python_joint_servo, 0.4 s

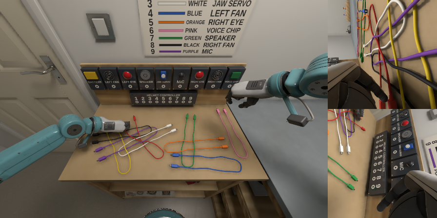R joints 70 70 -44 129 71 -71 -8, 492 -271 199, 35 -24 -91, 57 82 0, 11, tips 15 28 125, 15 65 125, 6 44 74. L joints 37 57 -43 113 71 -37 -75, 527 203 19, 70 -5 -72, 7 100 1, 11, tips 16 -28 125, 15 -66 126, 7 -43 73. Torso joints 238. Base. Head 0 46. Camera 178 0 493, 70 0 -72, 0 -100 0
right.servo_j([1.218, 1.220, -0.772, 2.254, 1.238, -1.235, -0.142])
right.gripper.move(0.011)
right.move_thumb(0.015, 0.028, 0.125)
right.move_index(0.015, 0.065, 0.125)
right.move_middle(0.006, 0.044, 0.074)
left.servo_j([0.639, 0.989, -0.744, 1.964, 1.239, -0.647, -1.300])
left.gripper.move(0.011)
left.move_thumb(0.016, -0.028, 0.125)
left.move_index(0.015, -0.066, 0.126)
left.move_middle(0.007, -0.043, 0.073)
torso.move(0.238)
base.move(0.000, 0.000, 0.000)
head.move(0.000, 0.801)

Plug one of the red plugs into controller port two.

right.move_middle(0.007, 0.044, 0.075)
left.servo_j([0.684, 1.018, -0.715, 2.023, 1.250, -0.709, -1.235])
left.move_thumb(0.016, -0.029, 0.125)
left.move_index(0.015, -0.065, 0.126)
head.move(0.002, 0.801)
